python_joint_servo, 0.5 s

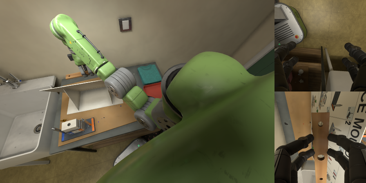R joints -8 26 78 15 110 158 -36, 602 -128 281, 6 -1 -100, -91 42 -5, 26, tips 18 -19 146, 18 22 146, -18 22 146, -18 -20 146. L joints 75 -60 78 87 131 133 -59, 144 434 49, 0 0 -100, 42 91 0, 101, tips 18 58 147, 18 -58 147, -18 -58 147, -18 59 147. Torso joints 702. Base. Camera 83 -47 735, 39 -37 -84, -68 -73 0
right.servo_j([-0.139, 0.454, 1.370, 0.265, 1.927, 2.756, -0.634])
right.gripper.move(0.026)
right.move_thumb(0.018, -0.019, 0.146)
right.move_index(0.018, 0.022, 0.146)
right.move_middle(-0.018, 0.022, 0.146)
right.move_ring(-0.018, -0.020, 0.146)
left.servo_j([1.313, -1.048, 1.365, 1.520, 2.282, 2.328, -1.031])
left.gripper.move(0.101)
left.move_thumb(0.018, 0.058, 0.147)
left.move_index(0.018, -0.058, 0.147)
left.move_middle(-0.018, -0.058, 0.147)
left.move_ring(-0.018, 0.059, 0.147)
torso.move(0.702)
base.move(0.000, 0.000, 0.000)

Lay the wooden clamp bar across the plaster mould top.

right.servo_j([-0.421, 0.389, 1.535, 0.208, 1.804, 2.886, -0.482])
right.gripper.move(0.011)
right.move_thumb(0.018, -0.001, 0.139)
right.move_index(0.018, -0.005, 0.134)
right.move_middle(-0.018, -0.005, 0.135)
right.move_ring(-0.018, 0.006, 0.135)
left.servo_j([1.314, -1.049, 1.368, 1.520, 2.282, 2.329, -1.032])
left.move_index(0.018, -0.059, 0.147)
left.move_ring(-0.018, 0.058, 0.147)
